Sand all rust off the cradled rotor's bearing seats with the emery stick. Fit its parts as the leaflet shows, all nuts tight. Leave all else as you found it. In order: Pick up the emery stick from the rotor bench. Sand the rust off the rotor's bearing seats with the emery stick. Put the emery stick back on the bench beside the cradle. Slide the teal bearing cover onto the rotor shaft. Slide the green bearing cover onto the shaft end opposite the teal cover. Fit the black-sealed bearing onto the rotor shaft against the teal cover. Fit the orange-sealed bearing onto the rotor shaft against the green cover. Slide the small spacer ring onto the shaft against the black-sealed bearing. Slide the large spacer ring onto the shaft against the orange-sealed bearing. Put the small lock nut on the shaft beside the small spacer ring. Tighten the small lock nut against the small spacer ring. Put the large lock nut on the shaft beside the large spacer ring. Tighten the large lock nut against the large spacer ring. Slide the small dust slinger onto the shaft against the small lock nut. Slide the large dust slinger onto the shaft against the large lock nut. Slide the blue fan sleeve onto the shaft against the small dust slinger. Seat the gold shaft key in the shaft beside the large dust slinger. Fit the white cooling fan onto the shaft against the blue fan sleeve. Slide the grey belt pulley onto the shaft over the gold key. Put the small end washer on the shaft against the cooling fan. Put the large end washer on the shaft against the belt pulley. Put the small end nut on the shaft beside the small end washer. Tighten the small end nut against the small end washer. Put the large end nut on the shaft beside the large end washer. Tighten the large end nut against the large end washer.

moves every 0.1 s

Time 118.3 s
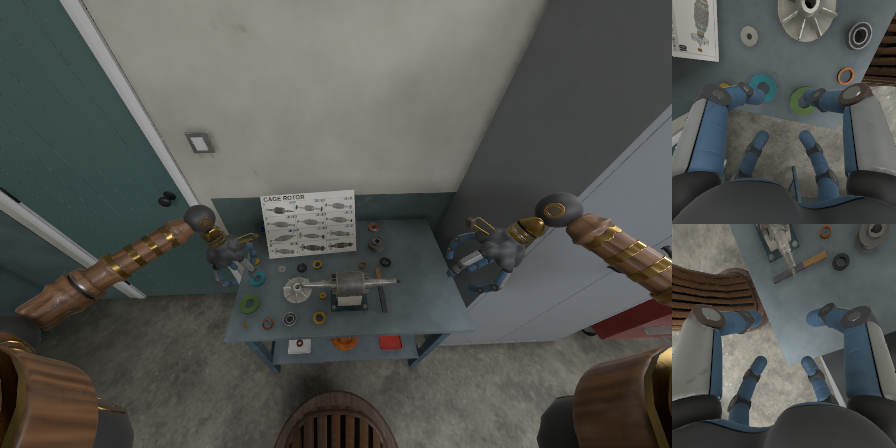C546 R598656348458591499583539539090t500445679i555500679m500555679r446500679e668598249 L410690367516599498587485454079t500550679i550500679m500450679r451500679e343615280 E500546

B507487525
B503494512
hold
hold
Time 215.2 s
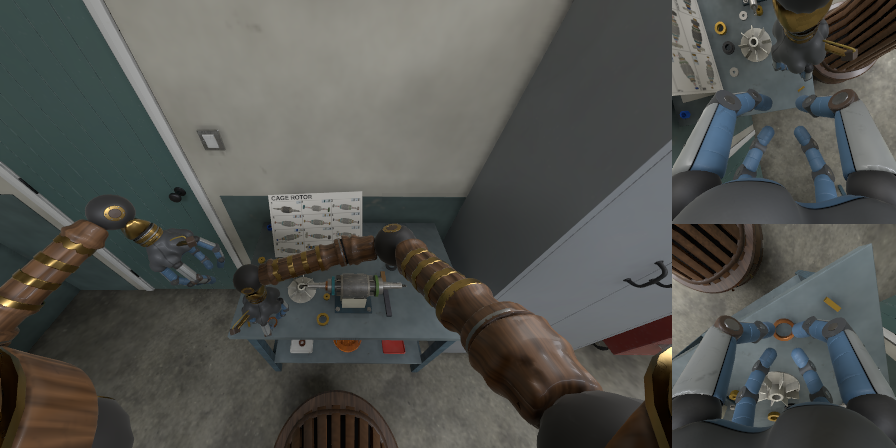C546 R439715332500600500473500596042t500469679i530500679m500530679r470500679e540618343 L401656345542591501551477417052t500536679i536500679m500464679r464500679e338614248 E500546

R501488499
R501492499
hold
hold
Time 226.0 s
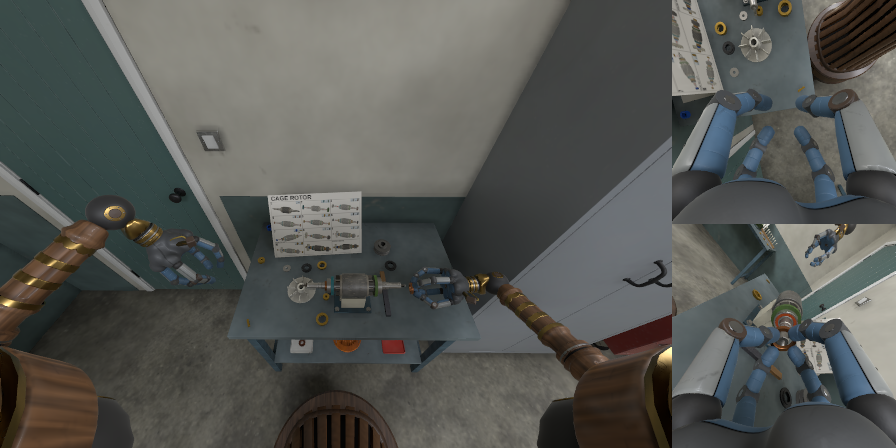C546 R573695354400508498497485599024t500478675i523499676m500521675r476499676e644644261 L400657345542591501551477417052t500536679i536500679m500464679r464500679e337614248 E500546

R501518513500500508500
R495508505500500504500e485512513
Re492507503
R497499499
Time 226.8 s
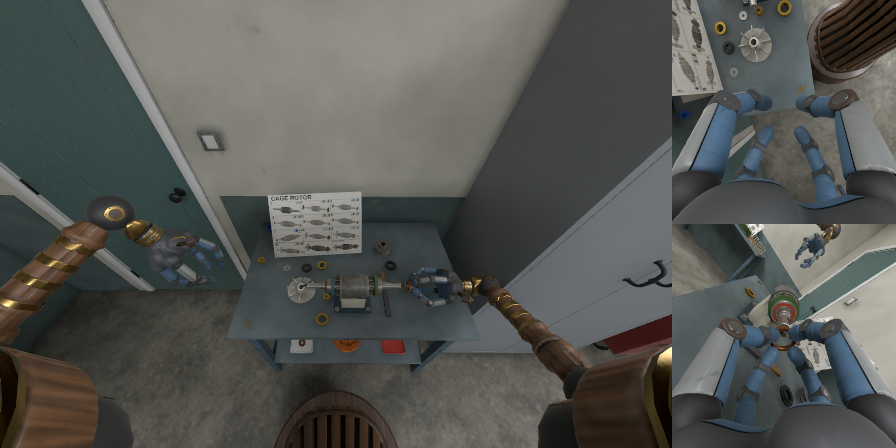C546 R573699358400500499499485599024t500478675i523499676m500521675r476499676e637650267 L400657345542591501551477417052t500536679i536500679m500464679r464500679e337615248 E500546

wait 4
R500500499
hold
hold
R484499499
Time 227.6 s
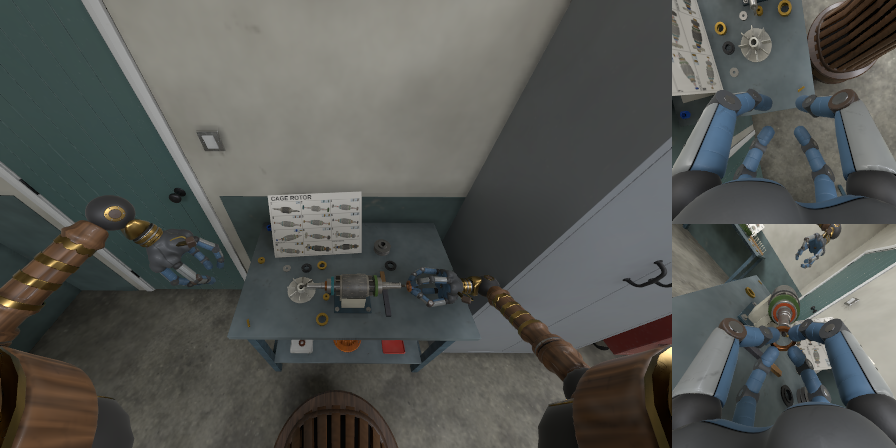C546 R573700358400500499499485599024t500478675i523499676m500521675r476499676e637650267 L400657345542591501551477417052t500536679i536500679m500464679r464500679e337615248 E500546

R468498499
R461498499e493508498
R464499499e494506500
R475500499
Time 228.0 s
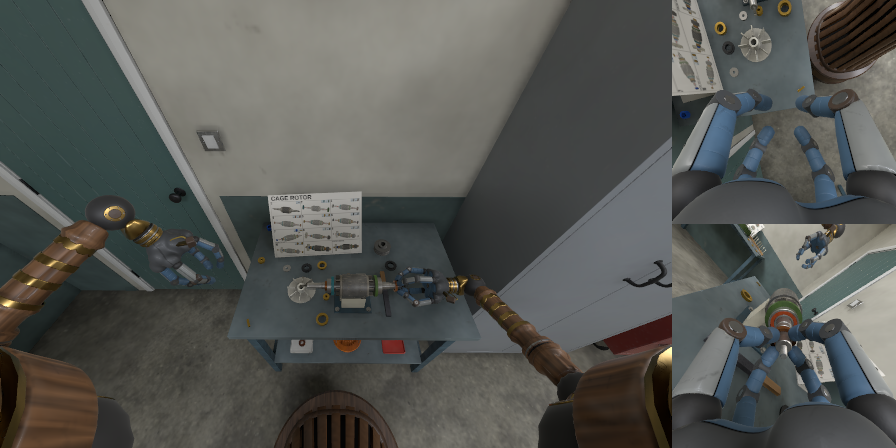C546 R560699358400500499499485599024t500478675i523499676m500521675r476499676e634653266 L400657345542591501551477417052t500536679i536500679m500464679r464500679e337614248 E500546

R487500499
R495499499
R496499499
R496499499
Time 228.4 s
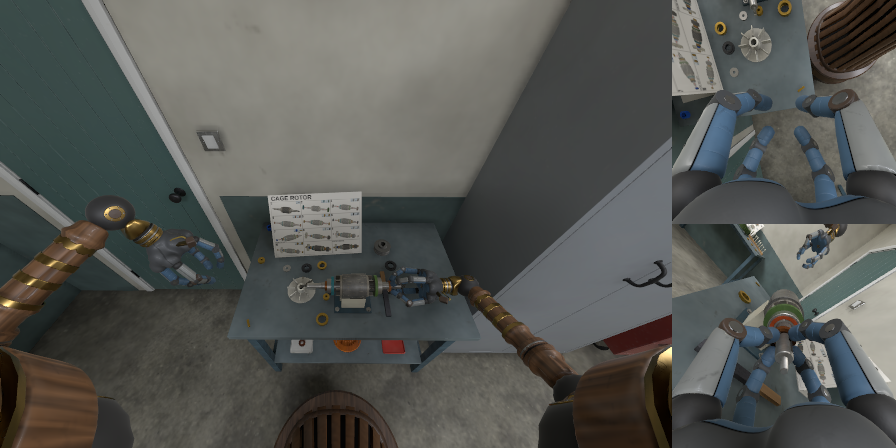C546 R554699358400500499499485599024t500478675i523499676m500521675r476499676e633654265 L400657345542591501551477417052t500536679i536500679m500464679r464500679e337614248 E500546

R496499499
R496499500
R495499499
hold
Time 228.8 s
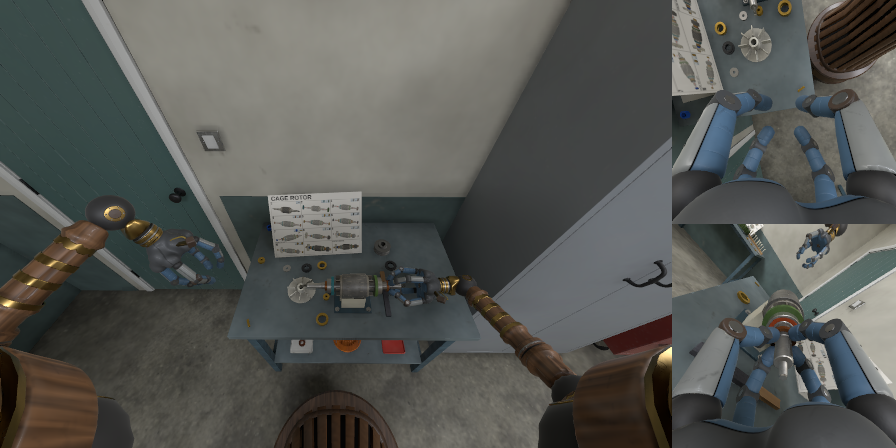C546 R552699358400500499499485599024t500478675i523499676m500521675r476499676e633655265 L400657345542591501551477417052t500536679i536500679m500464679r464500679e337614248 E500546

hold
R500500499
hold
hold
R494500499t500509495i482501489m500484490r519501489
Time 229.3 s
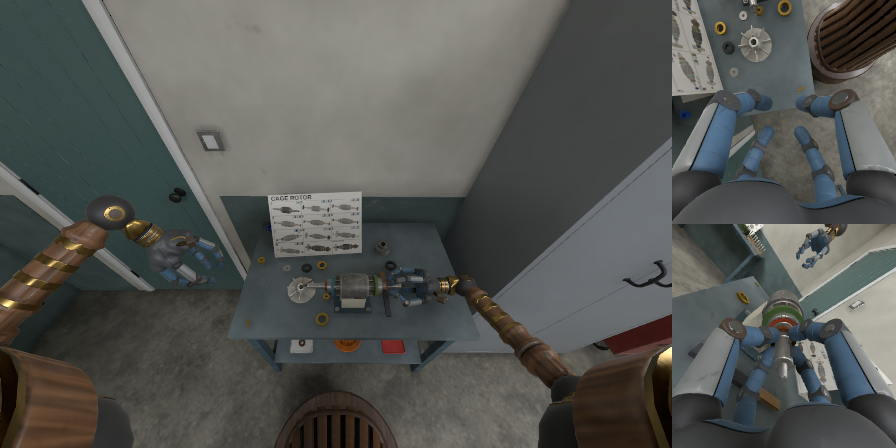C546 R551699358400500499499485599024t500478675i523499676m500521675r477499676e632655265 L400657345542591501551477417052t500536679i536500679m500464679r464500679e337615248 E500546

R488500499t500506497i485501492m500487493r515501492
R488500499t500503498i489501494m500492495r511501494
R490500499t500500499i494501497m500496498r506501497e499500503
R492500499
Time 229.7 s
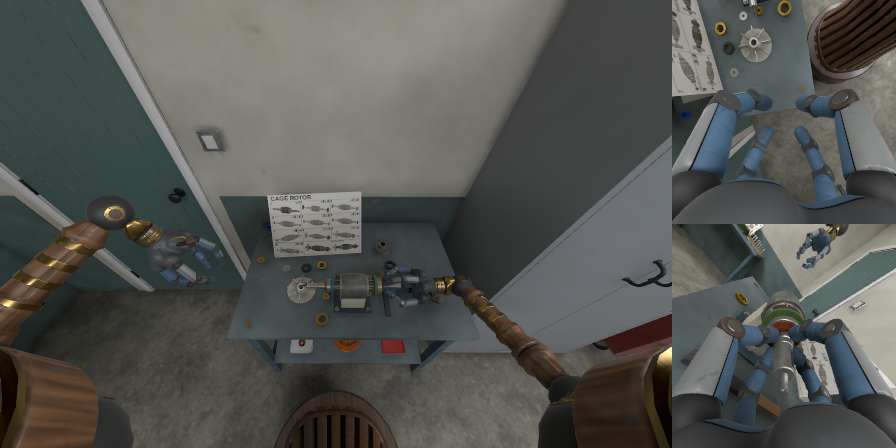C546 R547699358400500499499485599025t500477675i523499676m500522675r477499676e631656265 L400657345542591501551477417052t500536679i536500679m500464679r464500679e337615248 E500546

Rt500503499i491501495m500492496r509501495
Rt500506498i488501494m500490495r512501494
Ri486501493m500488494r513501493
Rt500506497
Ri487500493m500489494
Rt500505498i488500494r512500494 L501500500
Rt500501500i493500497m500495497r506500497 L509505505499499501500
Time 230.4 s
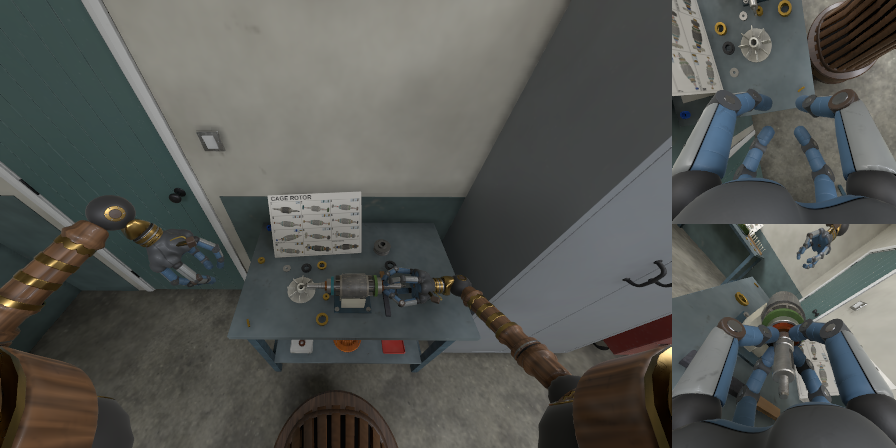C546 R547699358400500499499485599025t500477675i524500676m500522675r477500676e631656265 L400657345542591501551477417052t500536679i536500679m500464679r464500679e337615248 E500546

Rt500493503i504500501m500505502r496500501 L519511511498499502500
R498500499t500488504i511500503m500513504r488500503 L529517517496498504500
R499500499t500487504i513500503m500514504r487500503 L537521521496497505500
R500499499t500491503i513501504r489500503 L541523523496498505500e512503549
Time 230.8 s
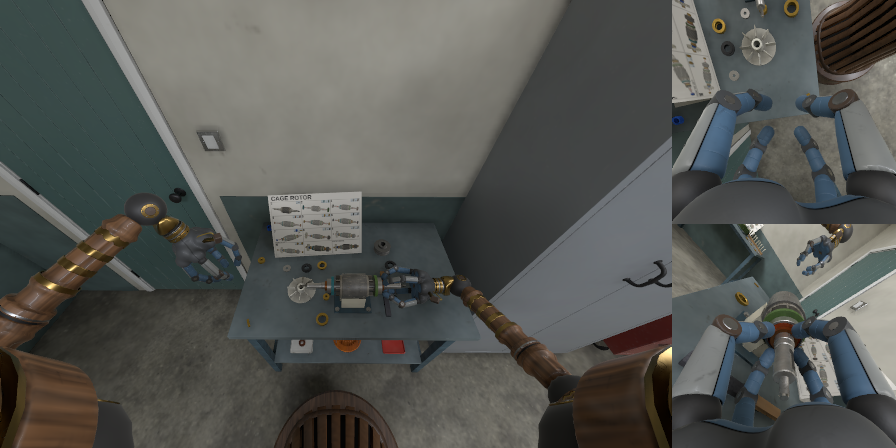C546 R547700358400500499499485599046t500466678i532500678m500532678r468500678e631656265 L412664352538593497555475420052t500536679i536500679m500464679r464500679e340616262 E500546

R502499499t500497500i506501501r496500501 L541522523496498505500e515502551
R505499499i501500501m500501500 L540521523497497506500e518503550
R510499499t500501499i499500500 L541521523498497506500e521504548
R524499499t500501500 L542521523499497506500e524504547
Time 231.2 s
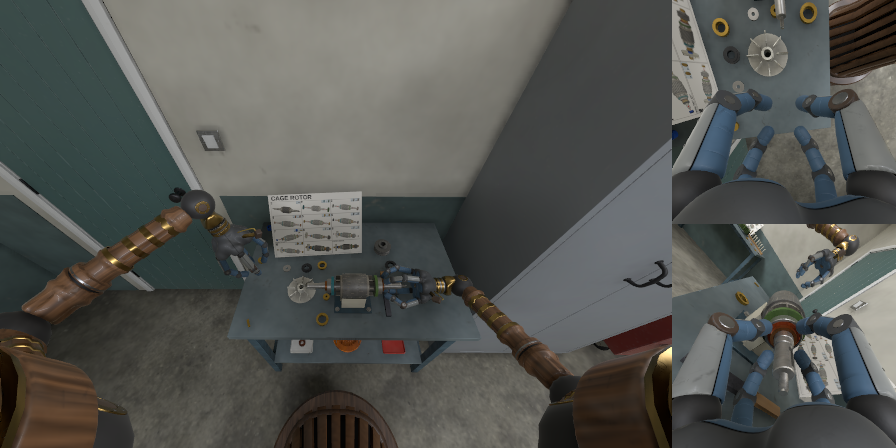C546 R549699358400500499499485599053t500464679i537500679m500536679r464500679e632655264 L429674363530595492560474424052t500536679i536500679m500464679r464500679e347617284 E500546

R538500499 L542521523500497507500e528504547
R544500499 L541521523500498507500e531504546
R541498498t500497500i502500500m500503500r497500500 L541521523501498506500e533503544
R531493497499500497500 L541521522501498506500
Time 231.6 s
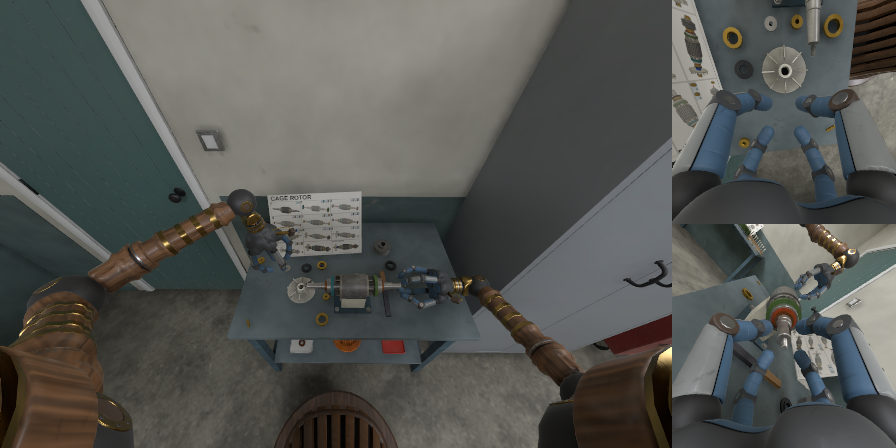C546 R566699358400500499499485599053t500464679i537500679m500536679r463500679e636651265 L446684373521597491565479427052t500536679i536500679m500464679r464500679e360618304 E500546

R520488495498500493500 L541521522502498507500
R510481493497501488500e526476484 L540522522503498507500
R503476491496502484500 L540522522504498506500
R500473490496503483500 L540522522504498506500e542502531
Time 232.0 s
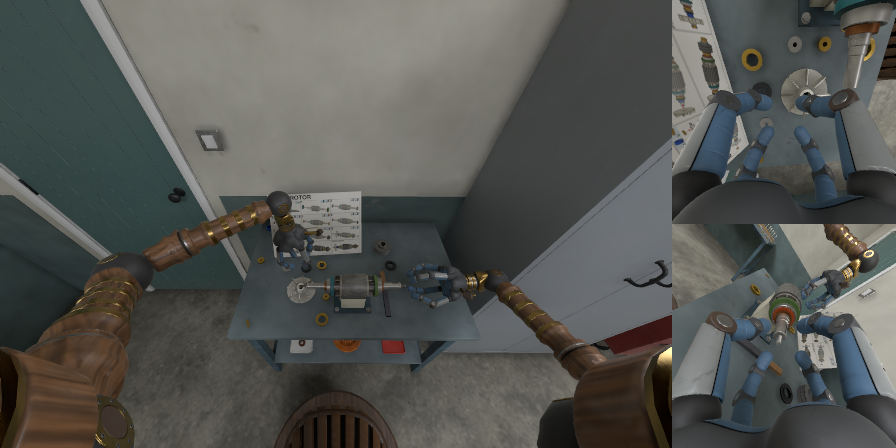C546 R571693355401517501499490599058t500461679i538500679m500539679r461500679e646642257 L464694384511599493568487428052t500536679i536500679m500464679r464500679e377620320 E500546

R500473490496503483500 L539523522505498506500e545501530
R503474491496503483500 L537526521505498506500e546503526
R506474492496503484500 L535528519505499505500e545505521
R510475492495503484500 L524525514504499503500e534506513
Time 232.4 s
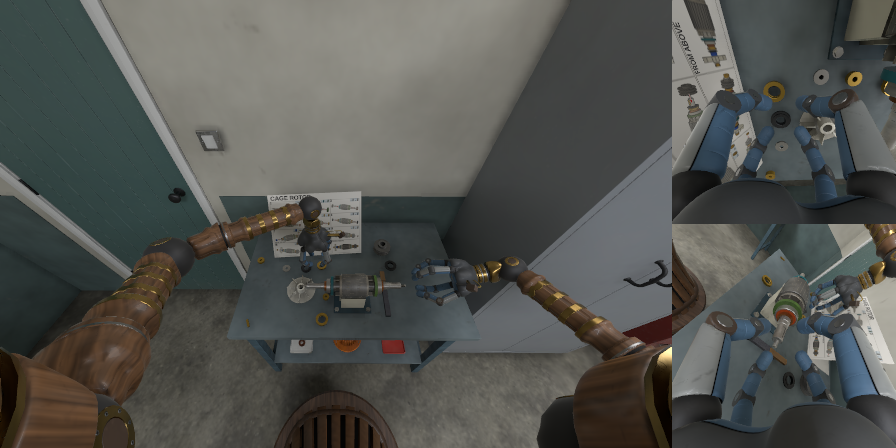C546 R573683352409541504502496600058t500461679i538500679m500539679r461500679e659624251 L480706394502600497571497430052t500536679i536500679m500464679r464500679e396621332 E500546

R514475493494503484500 L512519508503500502500
R517475494494503484500 L503510502
R520476494495503484500e517446508
R521477495495503484500e514445510
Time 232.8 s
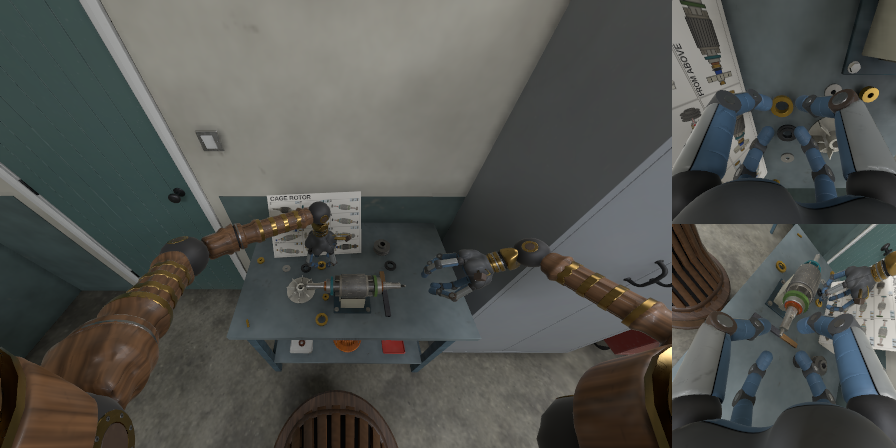C546 R580675350420560503506503600058t500461679i538500679m500539679r461500679e668601251 L483711396499600499571500430052t500536679i536500679m500464679r464500679e401623334 E500546

R522477495494504484500e511444509
R521477496494504484500e507446512
R520476496495504484500e504444512
R518476496495504484500
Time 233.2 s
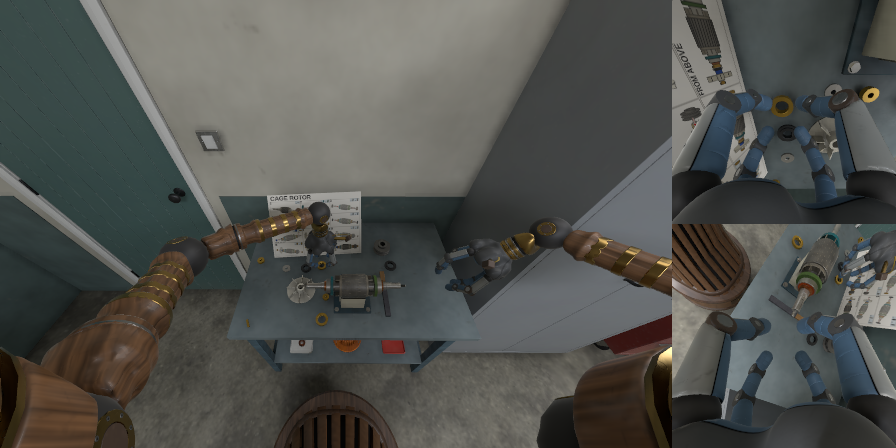C546 R592664348440580502515509598058t500461679i538500679m500539679r461500679e672575254 L483711396500600500571500430052t500536679i536500679m500464679r464500679e401623333 E500546

R516476496495504485500
R512480497496504488500
R508486498497503491500
R503493498498501495500
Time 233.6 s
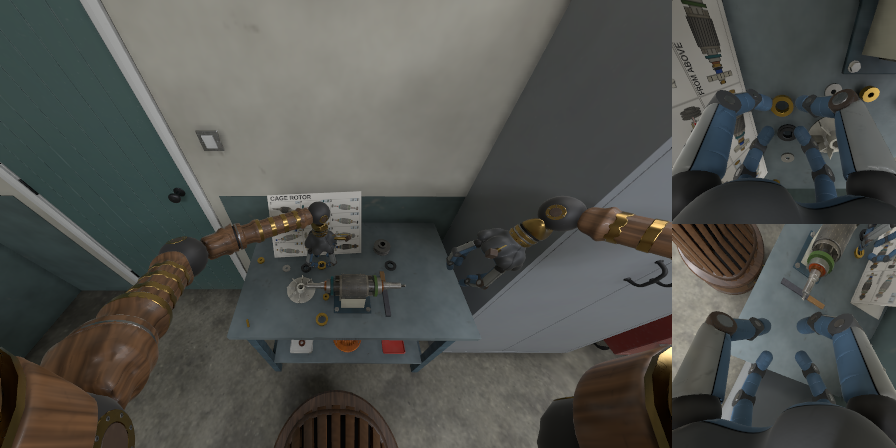C546 R599656347456590500523511597058t500461679i538500679m500539679r461500679e671557258 L483711396500600500571500430052t500536679i536500679m500464679r464500679e401623334 E500546

R501497499
hold
hold
L499499499
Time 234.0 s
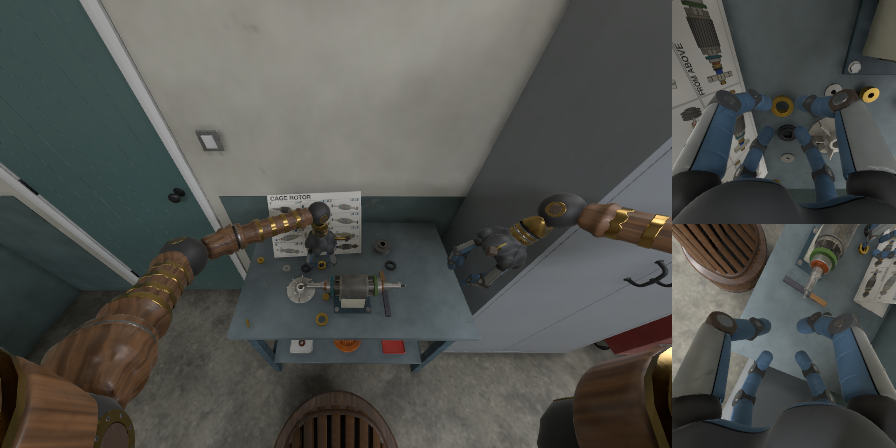C546 R599656347457590499523512597058t500461679i538500679m500539679r461500679e670556258 L483711396500600500571500430052t500536679i536500679m500464679r464500679e401623333 E500546

hold
R498499498 L498499500
R497499498 L497499500
R498499499
hold
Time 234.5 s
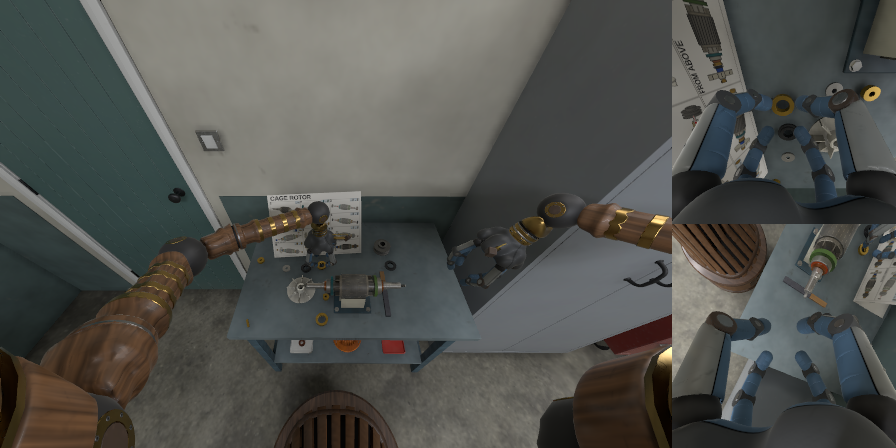C546 R598656347457590499523512597058t500461679i538500679m500539679r461500679e670556259 L483711396500600500571500430052t500536679i536500679m500464679r464500679e401623333 E500546

hold
L497510499
L495521500
L495525500
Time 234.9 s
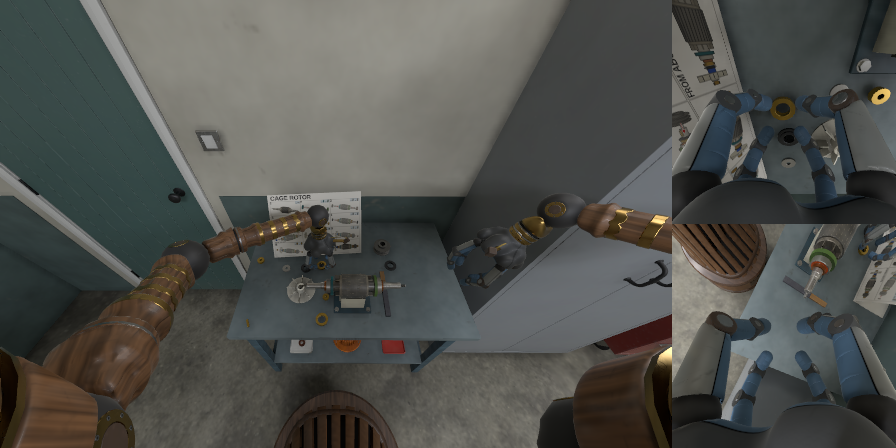C546 R599656347457590499523512597058t500461679i538500679m500539679r461500679e670556259 L482717396500600500571500430052t500536679i536500679m500464679r464500679e402625332 E500546

L496522500e507507498
L498516499e506504499
L499507499e504502500
L500502499
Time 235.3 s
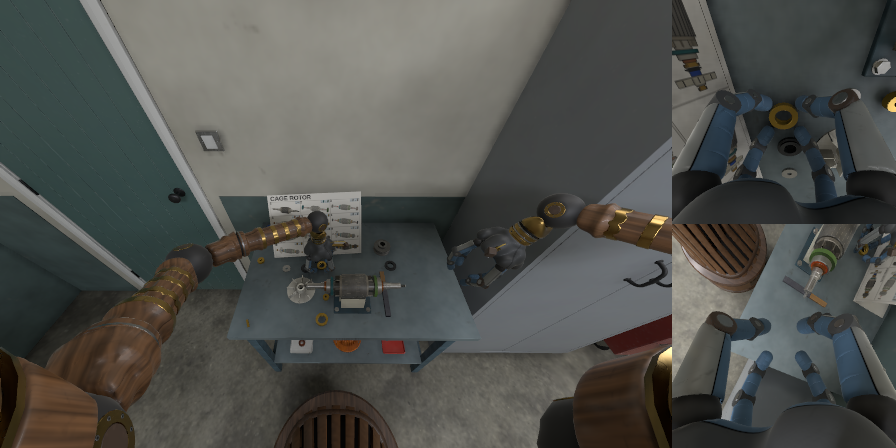C546 R599656347457590499523512597058t500461679i538500679m500539679r461500679e670556259 L481723396500600500571500430052t500536679i536500679m500464679r464500679e403627331 E500546

hold
Lt500497500i498500500m500502500r502500500
Lt500491500i492500500m500508500r508500500
Lt500489500i488500500m500511500r511500500
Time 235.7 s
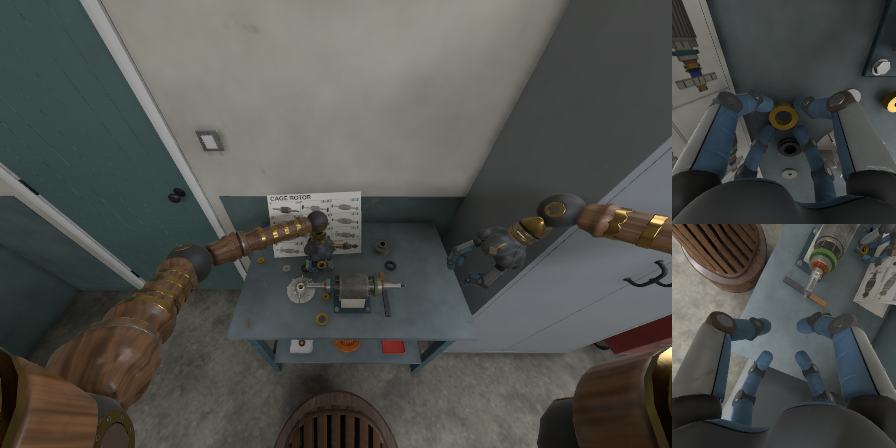C546 R599656347457590499523512597058t500461679i538500679m500539679r461500679e670556259 L481723397500600500571500430046t500533679i534500679m500466679r466500679e403627332 E500546

Lt500496498i494500498m500505498r506500498
Lt500493496i488500494m500512494r511500494
Lt500487492i480500488m500520488r518500489
L499499499i480500489m501520489r518499490
